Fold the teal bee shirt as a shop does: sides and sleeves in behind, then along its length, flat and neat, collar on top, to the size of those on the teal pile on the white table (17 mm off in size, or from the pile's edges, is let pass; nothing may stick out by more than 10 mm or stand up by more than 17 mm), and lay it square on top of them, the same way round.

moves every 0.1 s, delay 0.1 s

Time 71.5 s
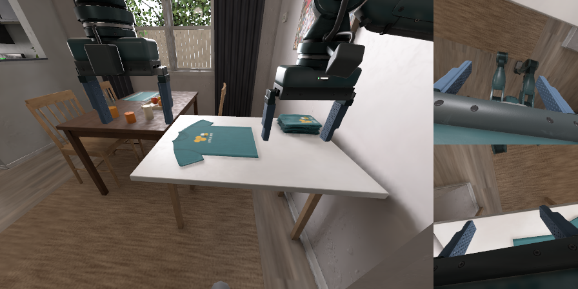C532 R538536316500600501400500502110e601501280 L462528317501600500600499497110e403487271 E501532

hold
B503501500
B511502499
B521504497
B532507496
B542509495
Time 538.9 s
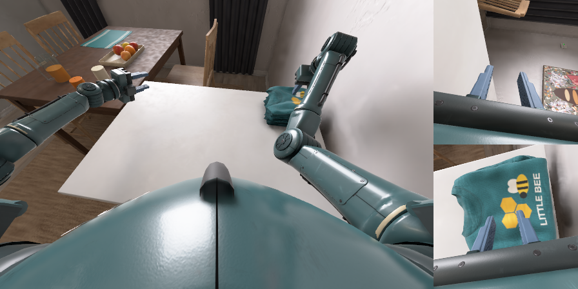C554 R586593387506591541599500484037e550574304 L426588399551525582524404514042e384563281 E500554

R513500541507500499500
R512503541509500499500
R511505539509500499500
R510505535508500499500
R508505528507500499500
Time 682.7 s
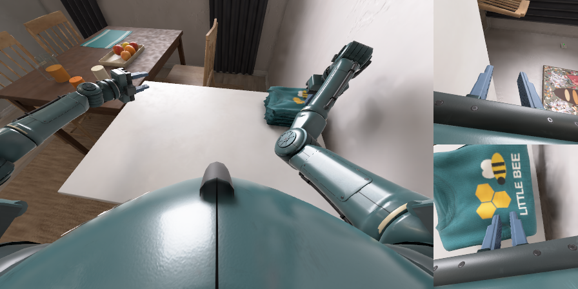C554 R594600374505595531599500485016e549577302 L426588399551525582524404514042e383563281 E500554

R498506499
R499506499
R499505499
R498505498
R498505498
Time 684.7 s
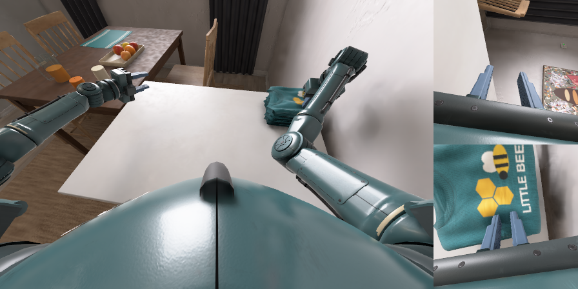C554 R592601373505595531599500485022e547578301 L426588399551525582524404514042e383563281 E500554

R498488499501500500500
R495488499502501500522
R493490498
R493491498501500500513
R494493498
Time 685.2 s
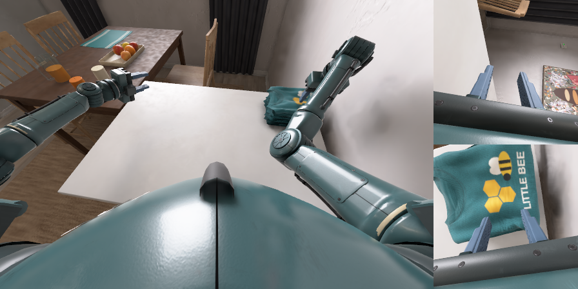C554 R590595372505594533599500484057e545577302 L426588399551525582524404514042e384563281 E500554

R495495499501500500500
hold
R499500500
hold
hold
R500500504500500500504
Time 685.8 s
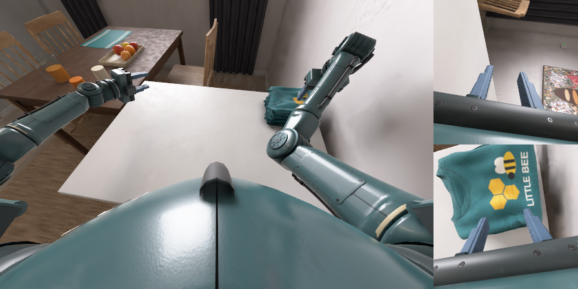C554 R588593372505594534599500484061e544577302 L426588399551525582524404514042e383563281 E500554

R500499510500500500513
R500498516
R499498520501500500513
R499498524
R500497526501500499514
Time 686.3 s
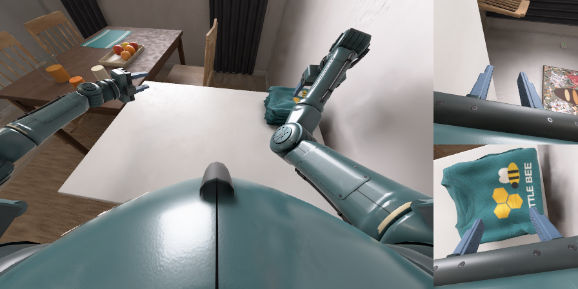C554 R588592378505594534599500484082e546573304 L426588399551525582524404514042e383563281 E500554

R500497526
R499498526501500500512
R499498525
R499498522501500500505
R500498517
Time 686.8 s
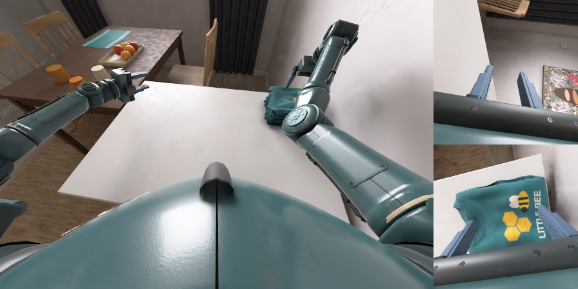C554 R588591394505594535599500484109e553561311 L426588399551525582524404514042e383563281 E500554

R500498512
R500499507
hold
hold
hold
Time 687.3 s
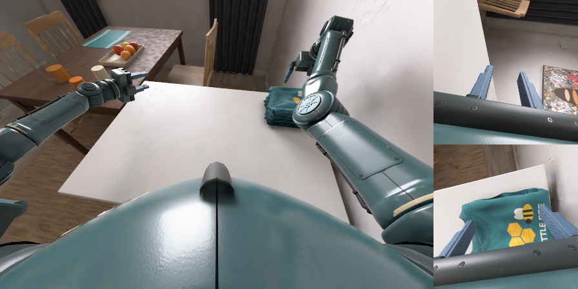C554 R588590398506593535599500484110e556558312 L426588399551525582524404514042e383563281 E500554

R500493498
R501484497
R501473496
R501467494
R502461493501500500500
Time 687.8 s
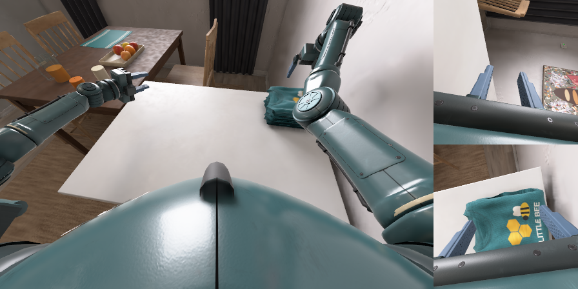C554 R588580396506593536599500484110e555554313 L426588399551525582524404514042e383563281 E500554

R502459493
R502460493
R502464493500500500500
R502472495
R501481497
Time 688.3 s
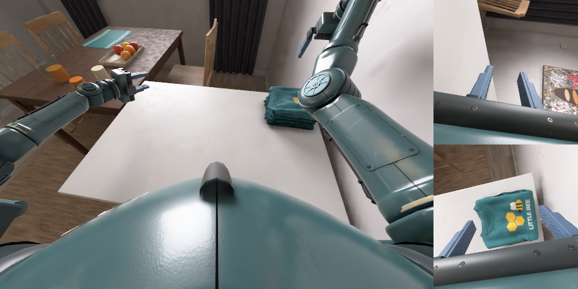C554 R589560393505593537599500484110e555546315 L426588399551525582524404514042e384563281 E500554

R501491498
R500497499
R500499500501500500500
hold
hold
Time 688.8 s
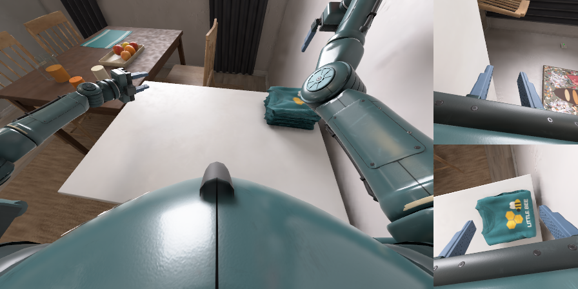C554 R589557392506593537599500484110e555544315 L426588399551525582524404514042e384563281 E500554

L504501497501503500505
L508502494501506499511
L513504491502508499500
L516504489503511498507
L520505486504514498500
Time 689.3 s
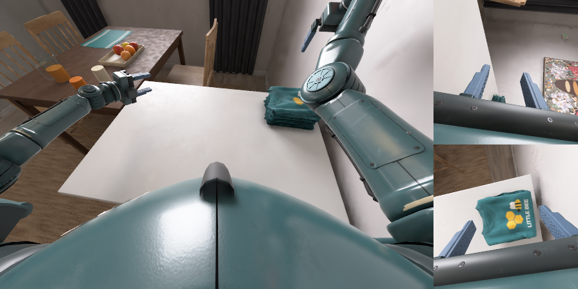C554 R589557392505593537599500484110e555544315 L430589396559522577524403509058e384566280 E500554

L521505485504515498507
L522505485504515498500e512516502
L521505485504514498506e514517503
L521506484504515498500
L521505484504515498507
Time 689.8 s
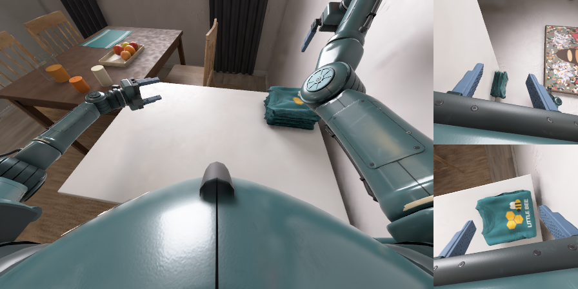C554 R589557392505593537599500484110e555545315 L441592388579514559521402495074e390575280 E500554

L521505485503515498500
L522506485503515498507
L521505485504515498500
L521505484504515498506
L521505485504515498500
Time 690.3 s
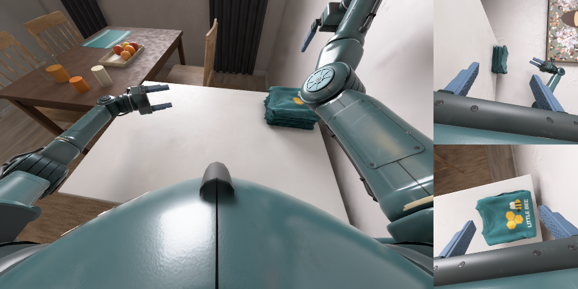C554 R589557392506593537599500484110e555545315 L453595379593507535514403483092e398578285 E500554

L522505485504515498507
L521506485503515498500
L521506485503515499506
L520505485504514499500
L518504487504513498503
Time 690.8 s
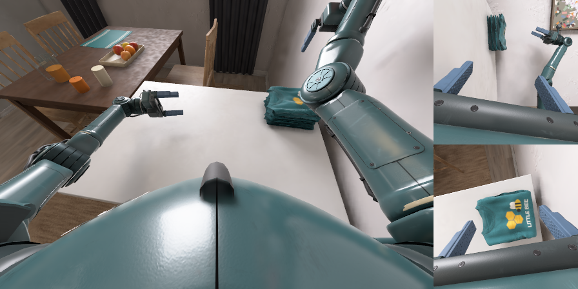C554 R589557392506593537599500484110e555545315 L464598371600502508504404473107e408578292 E500554

L514504490502510499500
L510502493501507499500
R500500500 L505501496
hold
hold
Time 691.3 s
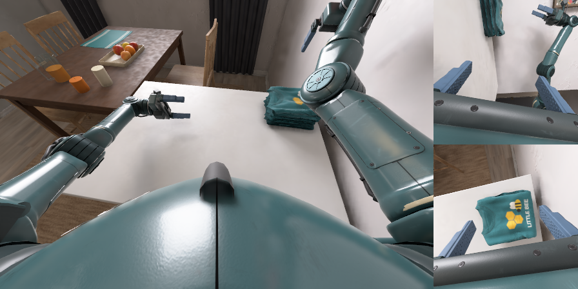C554 R589557392506593537599500484110e555545315 L470599367600500495498405469110e416577297 E500554

hold
R501503501500500500497
R503506502
R504509503500500500494
R505511504
R506513505500500500494
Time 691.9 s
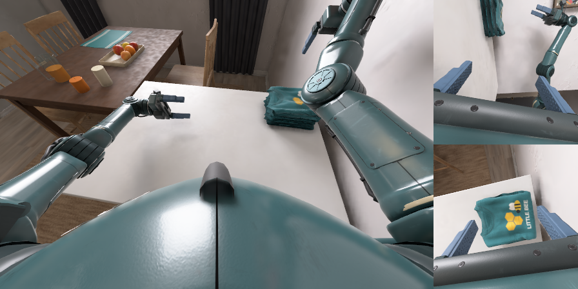C554 R590560393505593537599500484101e556545315 L470599367600500495498405469110e415577297 E500554

R507515505
R506515505500500500494
R506515505
R506515505501500499494
R506515504
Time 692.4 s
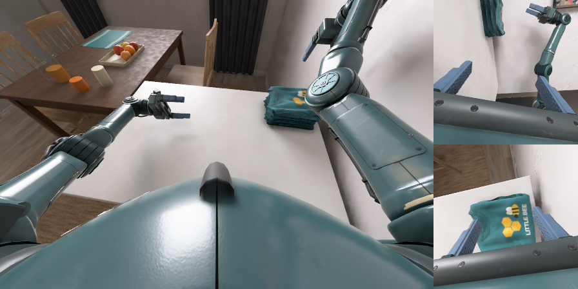C554 R593567396506593537599500484089e559547314 L470599367600500495498405470110e415577297 E500554

R506515504500500500494
R506515505
R506515505501500500494
R505515504
R504515504500500500494
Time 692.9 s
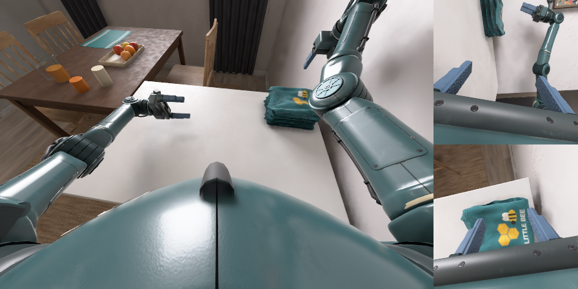C554 R597577399506592538599500484071e562550314 L470599367600500495498405470110e415577297 E500554

R505515504500500500500
R505515504501500500494
R505516504
R505516504500500500494
R504515504
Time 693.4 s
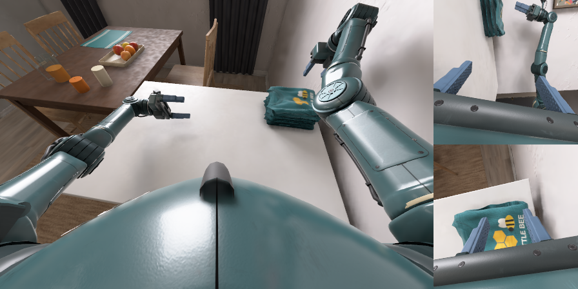C554 R600585401506592539599500484054e566551313 L470599367600500495498405469110e415577297 E500554

R504515504501500500494
R504516503
R504515503501500500494
R503513503
R502510502501500500494
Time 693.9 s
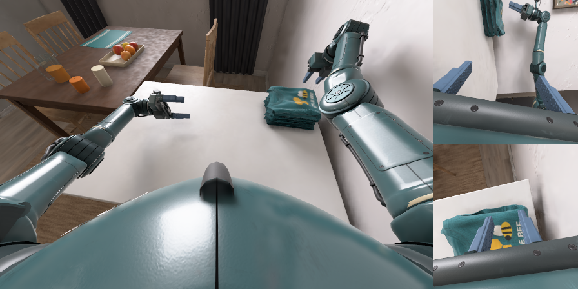C554 R602593403506592540599500484040e569552312 L470599367600500495498405470110e415577297 E500554

R502507502
R501504501500500499496
hold
R499500500500500500500
hold
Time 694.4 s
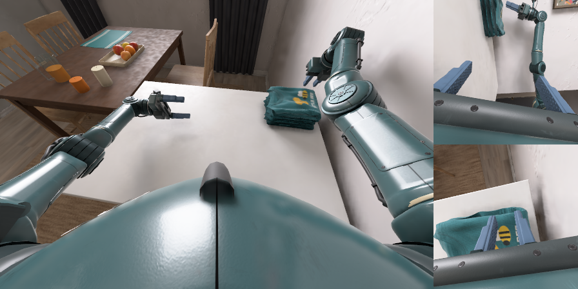C554 R602596403507591540599500484030e570552312 L470599367600500495498405470110e415577297 E500554

R500500500
R500501500
R500502500
R500505500
R501506500
R501507500
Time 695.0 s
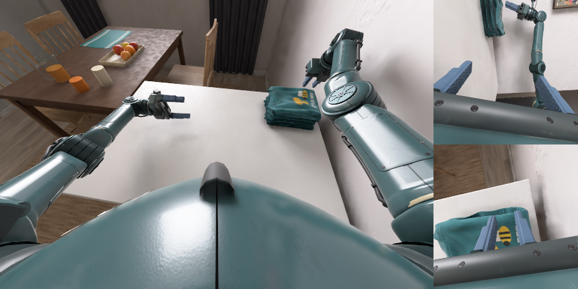C554 R602598404506591540599500484030e570552312 L470599367600500495498405470110e415577297 E500554

R500507500
R500508500
R500508500
R500508500
R500507500
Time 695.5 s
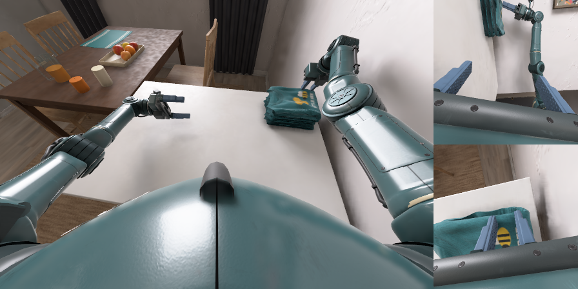C554 R602602404506591540599500484030e571553312 L470599367600500495498405469110e415577297 E500554

R500506500
R500506500
R500505500
R500504500
hold
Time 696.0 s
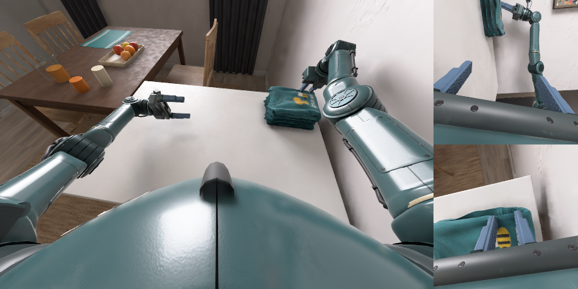C554 R602605404506591540599500484030e572554311 L470599367600500495498405469110e415577297 E500554

hold
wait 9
R500498500
R500496500
R500492500
R500490501
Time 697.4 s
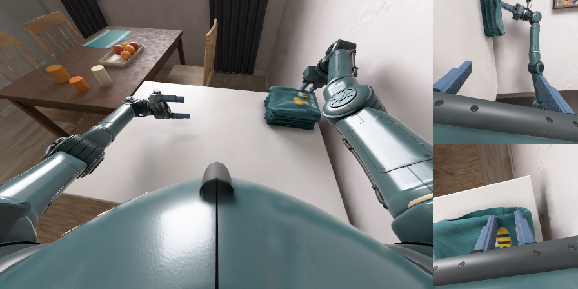C554 R602603403506591540599500484030e571554311 L470599367600500495498405470110e415577297 E500554

R500489501
R501489500
R499490499499500500500
R498490498
R496491495499500500500
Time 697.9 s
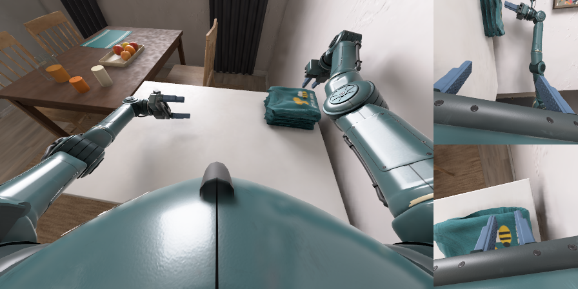C554 R602597403506592540599500484030e570552312 L470599367600500495498405469110e415577297 E500554

R494492493498500500500
R492493493
R493494493
R493497493499500501500
R495498495
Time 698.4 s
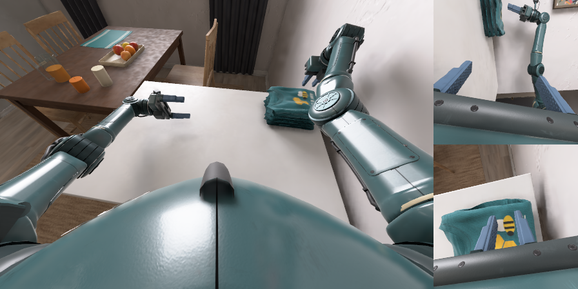C554 R598594399506592538599500484030e564557312 L470599367600500495498405470110e416577297 E500554

R497499497
R499500499
hold
hold
R500500503501500500500
R499500507502500499495
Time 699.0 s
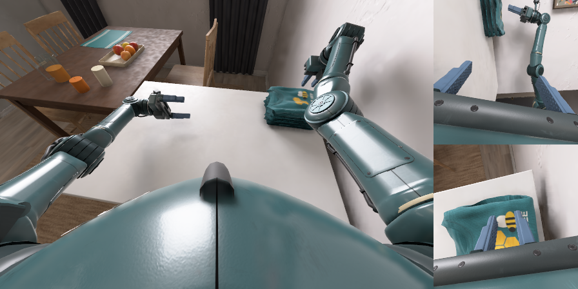C554 R598594399506593537599500484030e563557312 L470599367600500495498405469110e415577297 E500554

R497500512504500499500
R496500515505500499494
R496501517506500499496
R497501518506500499494
R497502517506500499500
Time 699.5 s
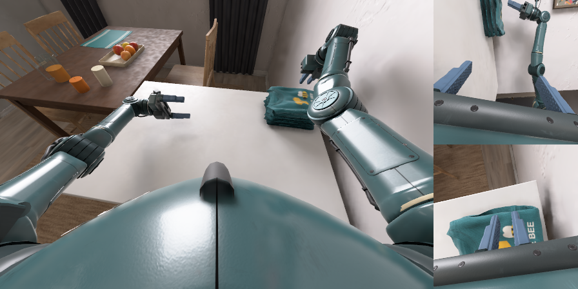C554 R596594406507589545599500484018e565554312 L470599367600500495498405469110e415577297 E500554

R496503517507500499500
R495505517508500499500
R496508517509500499500
R498512514508500499500
R498515509507500499500
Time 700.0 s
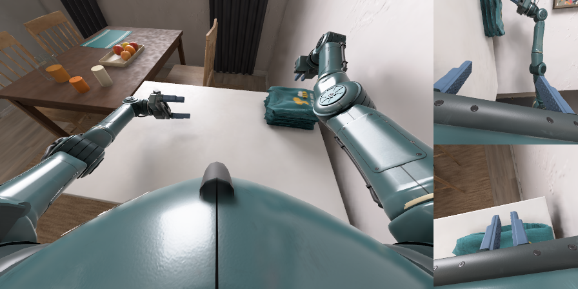C554 R594597415509582557599500484018e566553312 L470599367600500495498405470110e415577297 E500554

R499517505505500499500
R499518502
R500517499
R500515497
R499512496
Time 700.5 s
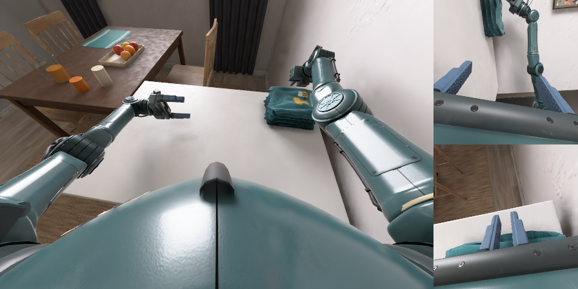C554 R593605417510578561599500484018e566557311 L470599367600500495498405470110e415577297 E500554

R499508497
R499504498499500500500
hold
hold
R501500499499500500500
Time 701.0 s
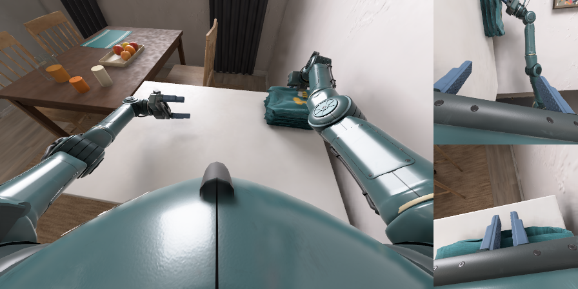C554 R593609416510579561599500484018e566560311 L470599367600500495498405469110e415577297 E500554

R500500498498500501500
R500500497497500501500
R499500495496500501500
R499499495495500500500
R499499495495500500500
